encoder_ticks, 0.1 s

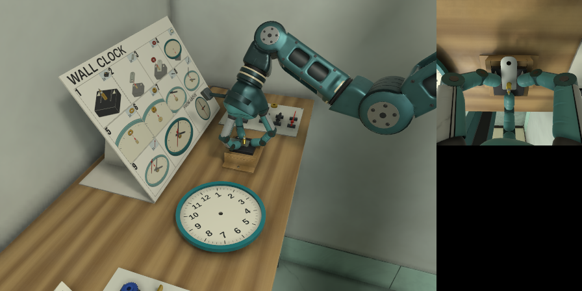R joints -41 33 82 40 -101 116, 397 369 900, 0 0 -100, 46 -89 0, 31, tips 0 -24 136, 20 12 136, -20 12 136. Torso joints 688. Base. Camera -207 576 1354, 79 -19 -58, -24 -97 -2
1580,2419,2982,2498,903,3372,31,0,-24,136,20,12,136,-20,12,136,688,0,0,2048

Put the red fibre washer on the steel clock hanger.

1581,2422,2998,2500,890,3382,29,0,-23,136,19,12,136,-19,12,136,688,0,0,2048
